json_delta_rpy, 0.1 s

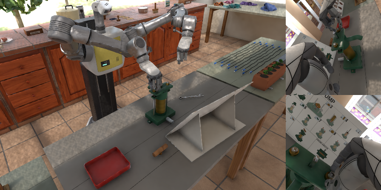R 657 -63 223, -2 1 -100, 100 4 -2, 11, tips 15 32 134, 17 70 135, 6 48 80, -11 44 71. L 603 202 264, 0 0 -100, -49 87 0, 14, tips 16 -30 122, 18 -72 124, 7 -47 80, -11 -44 71. Base. Camera 1269 -652 765, -63 53 -57, 65 76 -3

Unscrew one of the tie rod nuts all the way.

{"right": {"position": {"x": -0.6, "y": -0.3, "z": 0.1}, "rotation": {"roll": 0.3, "pitch": 0.0, "yaw": -12.2}}, "left": {"position": {"x": 0.1, "y": 0.4, "z": -0.1}}}
